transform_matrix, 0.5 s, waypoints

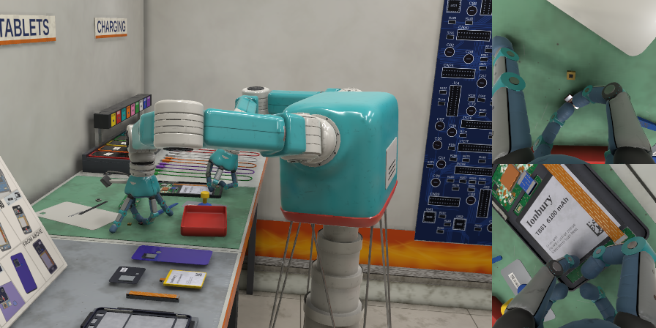R 381 40 820, 35 13 -93, -88 -31 -37, 5, tips 0 0 123, 19 0 91, 0 19 91, -19 0 91. L 422 351 806, -1 1 -100, 94 -34 -1, 3, tips 0 7 110, 88 0 115, 0 -9 110, -88 0 115. Base. Camera -283 1464 1303, 35 -90 -25, -93 -38 4
right matrix: 0.336 -0.875 0.348 0.381 -0.942 -0.311 0.127 0.040 -0.003 -0.371 -0.929 0.820; gripper: 0.005; thumb: 0.000 0.000 0.123; index: 0.019 0.000 0.091; middle: 0.000 0.019 0.091; ring: -0.019 0.000 0.091
left matrix: 0.338 0.941 -0.006 0.422 0.941 -0.338 0.007 0.351 0.004 -0.008 -1.000 0.806; gripper: 0.003; thumb: 0.000 0.007 0.110; index: 0.088 0.000 0.115; middle: 0.000 -0.009 0.110; ring: -0.088 0.000 0.115
base: 0.000 0.000 0.000

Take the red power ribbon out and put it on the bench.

right matrix: 0.337 -0.881 0.334 0.381 -0.942 -0.315 0.118 0.037 0.001 -0.354 -0.935 0.806; gripper: 0.007; thumb: 0.000 -0.002 0.124; index: 0.019 0.000 0.092; middle: 0.000 0.020 0.091; ring: -0.019 0.000 0.092
left matrix: 0.338 0.941 0.002 0.423 0.941 -0.338 0.029 0.352 0.028 -0.008 -1.000 0.801; gripper: 0.014; thumb: 0.000 0.014 0.111; index: 0.095 0.000 0.109; middle: 0.000 -0.013 0.111; ring: -0.096 0.000 0.109
base: 0.000 0.000 0.001
